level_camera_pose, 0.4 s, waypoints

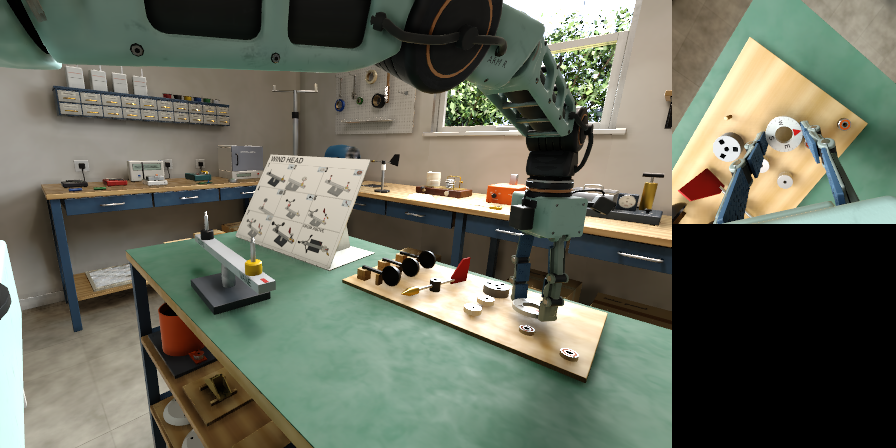R 348 248 513, 4 100 0, 10 -1 -100, 58. Base. Camera 294, 1 23 97, 100 -2 0
R587562378504600500510499400058 B500500500

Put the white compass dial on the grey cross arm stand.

R580532378503600499510499401048
